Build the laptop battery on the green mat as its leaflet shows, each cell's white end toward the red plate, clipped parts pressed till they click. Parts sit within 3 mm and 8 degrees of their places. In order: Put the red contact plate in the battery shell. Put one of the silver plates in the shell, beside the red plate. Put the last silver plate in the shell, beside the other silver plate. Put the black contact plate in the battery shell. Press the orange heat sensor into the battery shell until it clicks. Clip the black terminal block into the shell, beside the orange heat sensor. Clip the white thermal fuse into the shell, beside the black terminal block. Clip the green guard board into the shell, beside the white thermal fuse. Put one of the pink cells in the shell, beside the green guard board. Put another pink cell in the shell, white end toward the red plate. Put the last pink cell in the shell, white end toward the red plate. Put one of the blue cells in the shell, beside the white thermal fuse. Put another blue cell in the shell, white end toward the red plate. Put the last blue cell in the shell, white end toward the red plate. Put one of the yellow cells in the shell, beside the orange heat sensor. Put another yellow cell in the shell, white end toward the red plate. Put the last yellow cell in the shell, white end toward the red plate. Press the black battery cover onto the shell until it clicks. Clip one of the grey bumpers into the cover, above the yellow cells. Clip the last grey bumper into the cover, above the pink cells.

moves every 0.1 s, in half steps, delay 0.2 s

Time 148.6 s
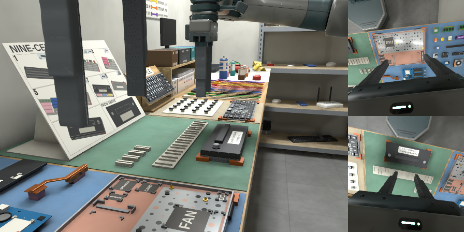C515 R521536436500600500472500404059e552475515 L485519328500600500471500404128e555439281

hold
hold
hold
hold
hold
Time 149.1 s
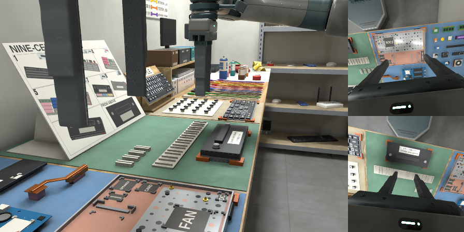C515 R521536437500600500472500404059e552474515 L485519328500600500471500404128e555439281

hold
hold
hold
hold
hold
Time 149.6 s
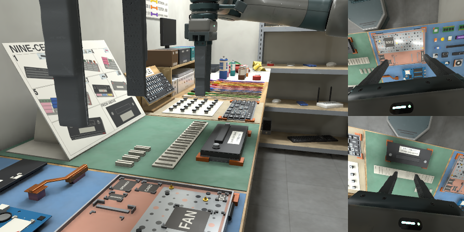C515 R521536437500600500472500404059e552474515 L485519328500600500471500404128e555439281

done
